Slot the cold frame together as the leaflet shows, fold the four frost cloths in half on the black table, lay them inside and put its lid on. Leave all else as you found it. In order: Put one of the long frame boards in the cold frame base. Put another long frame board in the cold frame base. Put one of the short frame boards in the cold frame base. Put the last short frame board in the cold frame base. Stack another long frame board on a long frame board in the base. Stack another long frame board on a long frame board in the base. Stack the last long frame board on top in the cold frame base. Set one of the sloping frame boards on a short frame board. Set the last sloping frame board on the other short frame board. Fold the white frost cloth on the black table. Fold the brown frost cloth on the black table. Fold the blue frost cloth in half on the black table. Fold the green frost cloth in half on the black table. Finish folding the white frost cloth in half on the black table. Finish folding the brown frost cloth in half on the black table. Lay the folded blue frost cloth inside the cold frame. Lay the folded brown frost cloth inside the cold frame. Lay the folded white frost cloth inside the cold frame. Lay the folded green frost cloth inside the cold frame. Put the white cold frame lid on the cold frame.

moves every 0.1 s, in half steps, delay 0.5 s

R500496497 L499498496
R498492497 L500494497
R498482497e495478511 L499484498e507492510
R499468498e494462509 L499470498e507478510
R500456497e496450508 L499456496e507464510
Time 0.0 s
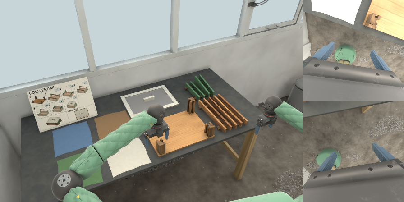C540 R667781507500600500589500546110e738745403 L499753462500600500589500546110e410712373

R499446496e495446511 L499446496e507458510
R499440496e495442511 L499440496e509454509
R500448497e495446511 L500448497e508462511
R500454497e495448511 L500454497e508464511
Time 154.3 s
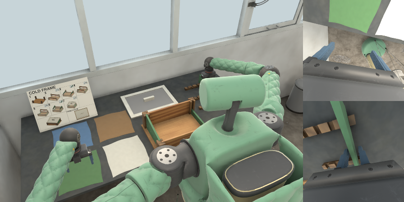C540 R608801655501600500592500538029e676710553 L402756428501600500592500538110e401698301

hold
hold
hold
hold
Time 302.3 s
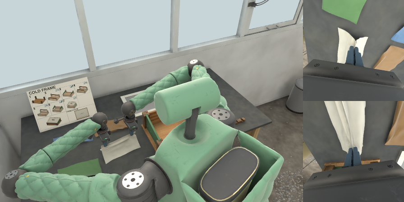C540 R458788514500600500451500587002e567704572 L418788492500600500451500587002e352723385

R482480530 L481480531
R488484521e490490500 L487486519
R494490509e490492500 L494492509
R498494501e490500500
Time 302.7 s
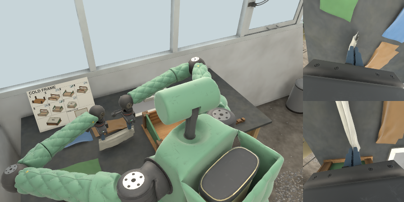C540 R454780521500600500452501587002e567700572 L415780499500600500451500587002e352719390

Re489508498
hold
L502496499
hold
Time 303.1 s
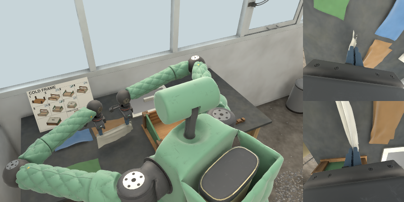C540 R451778526500600500452500587002e567698572 L412778504500600500451500587002e353717392

hold
hold
hold
hold
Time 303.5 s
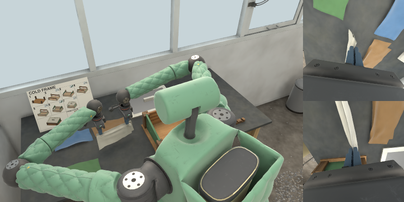C540 R451777526500600500452500587002e566698572 L412778504500600500451500587002e353717393

hold
hold
hold
hold
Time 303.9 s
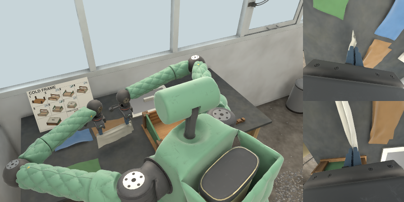C540 R451778526500600500452500587002e567698572 L412778504500600500451500587002e353717393

hold
hold
hold
hold
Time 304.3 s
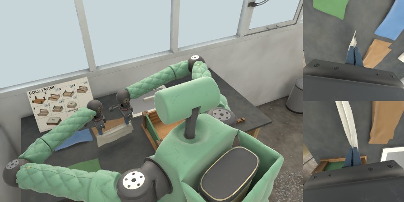C540 R451778526500600500452500587002e567698572 L412778504500600500451500587002e353717393

hold
hold
hold
hold
